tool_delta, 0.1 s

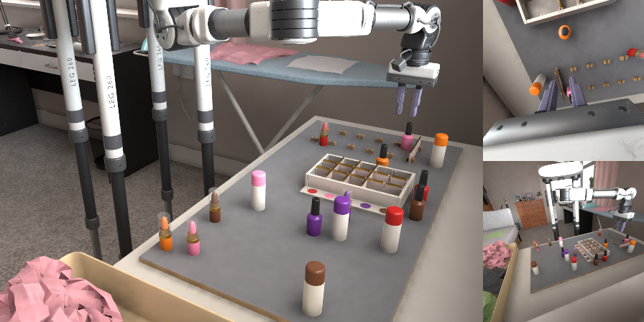R 416 379 1097, 0 100 1, -86 0 51, 24. Base. Camera 540, 0 43 90, 100 0 0

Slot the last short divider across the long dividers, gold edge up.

R452483511501500500500 B500500500
